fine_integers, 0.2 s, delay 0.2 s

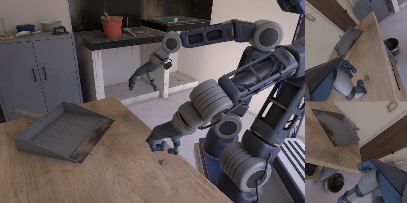R 545 -146 81, 0 0 -100, 100 0 0, 81, tips 13 -10 103, 18 89 104, 3 90 105, -11 90 102. L 457 193 39, 0 0 -100, -97 25 0, 14, tips 14 -21 90, 14 -58 91, 5 -37 62, -9 -34 55. Camera 464 690 451, 4 -89 -45, -100 -6 2
54504,-14572,8112,-22212,-22199,21,8060,1251,-1033,10330,1776,8897,10428,329,8962,10529,-1056,8988,10218,45732,19252,3856,-19175,24882,-59,1397,1402,-2080,9006,1426,-5816,9083,505,-3658,6196,-868,-3411,5480

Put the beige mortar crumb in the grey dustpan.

54509,-14571,8075,-22215,-22201,11,8060,1251,-1032,10330,1776,8897,10428,329,8961,10529,-1056,8988,10219,45727,19225,-41,-19166,24873,-49,1015,1400,-2397,8983,1433,-5420,9062,506,-3658,6021,-817,-3411,5356
